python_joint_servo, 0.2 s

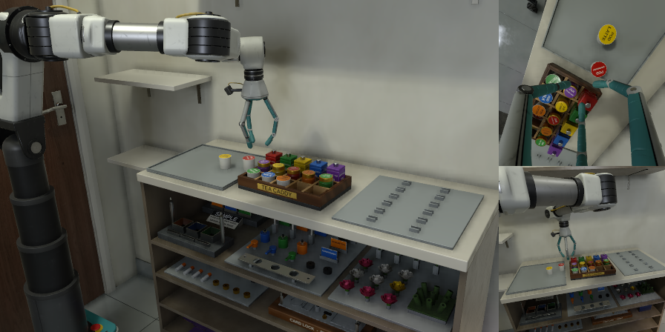R joints 87 71 -99 104 85 -78 38, 521 -457 121, 0 -1 -100, 100 -8 0, 52, tips 0 -33 199, 28 16 200, -28 16 199. Torso joints 496. Base. Camera -708 -1270 604, 77 53 -36, 55 -83 -4
arm.servo_j([1.512, 1.243, -1.733, 1.813, 1.487, -1.369, 0.662])
arm.gripper.move(0.052)
arm.move_thumb(0.000, -0.033, 0.199)
arm.move_index(0.028, 0.016, 0.200)
arm.move_middle(-0.028, 0.016, 0.199)
torso.move(0.496)
base.move(0.000, 0.000, 0.000)

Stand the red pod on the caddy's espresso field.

arm.servo_j([1.504, 1.143, -1.729, 1.790, 1.486, -1.368, 0.739])
